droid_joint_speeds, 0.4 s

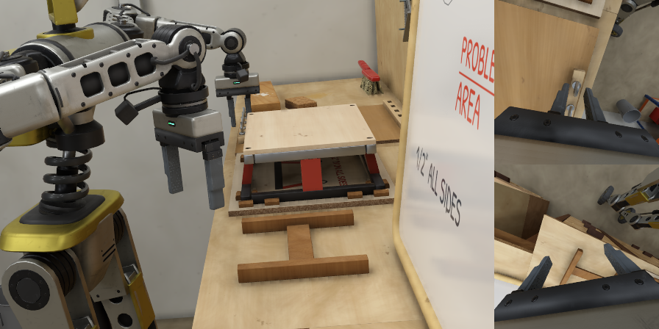R joints 94 73 -82 121 97 -99 -1, 360 -301 163, 0 0 -100, -77 64 0, 99. L joints 79 117 -92 111 90 -77 96, 212 545 62, 0 0 -100, -98 -21 0, 29. Torso joints 481. Base. Camera 694 -1250 492, -25 93 -28, 97 23 -10

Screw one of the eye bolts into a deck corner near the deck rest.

[0.00, 0.00, 0.00, 0.00, 0.00, 0.00, 0.00, 0.10, -0.03, -0.03, -0.10, -0.02, -0.03, 0.12, 0.01, 0.74, 0.000, 0.000, 0.000, 0.000]
